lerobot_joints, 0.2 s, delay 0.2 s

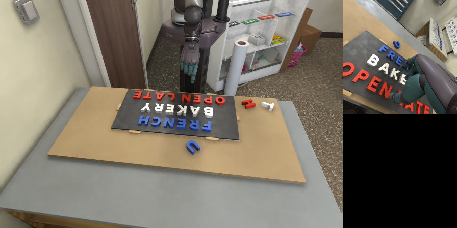R joints -33 18 2 141 29 -17 -18, 349 194 173, 0 0 -100, 92 38 0, 41, tips 15 8 125, 15 85 126, 6 43 74, -10 40 66, -21 40 59. Torso joints 778. Base. Camera 1029 491 682, -60 -36 -71, -50 86 -2
{"j1.pos": -33.2, "j2.pos": 17.7, "j3.pos": 2.4, "j4.pos": 141.2, "j5.pos": 28.9, "j6.pos": -17.3, "j7.pos": -17.7, "grip.pos": 43, "thumb_x.pos": 15.0, "thumb_y.pos": 8.0, "thumb_z.pos": 124.6, "index_x.pos": 15.1, "index_y.pos": 85.2, "index_z.pos": 125.8, "middle_x.pos": 6.1, "middle_y.pos": 43.5, "middle_z.pos": 74.4, "ring_x.pos": -10.2, "ring_y.pos": 39.9, "ring_z.pos": 65.8, "little_x.pos": -21.4, "little_y.pos": 39.6, "little_z.pos": 59.2, "t1.pos": 777.9, "forward.pos": 0.0, "left.pos": 0.0, "turn_left.pos": 0.0}

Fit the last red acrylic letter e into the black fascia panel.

{"j1.pos": -32.9, "j2.pos": 18.0, "j3.pos": 2.5, "j4.pos": 141.0, "j5.pos": 28.5, "j6.pos": -17.4, "j7.pos": -17.5, "grip.pos": 43, "thumb_x.pos": 15.0, "thumb_y.pos": 7.8, "thumb_z.pos": 124.6, "index_x.pos": 15.0, "index_y.pos": 85.0, "index_z.pos": 125.8, "middle_x.pos": 6.1, "middle_y.pos": 44.0, "middle_z.pos": 74.3, "ring_x.pos": -10.3, "ring_y.pos": 39.8, "ring_z.pos": 65.8, "little_x.pos": -21.1, "little_y.pos": 39.6, "little_z.pos": 59.3, "t1.pos": 777.9, "forward.pos": 0.0, "left.pos": 0.1, "turn_left.pos": 0.0}
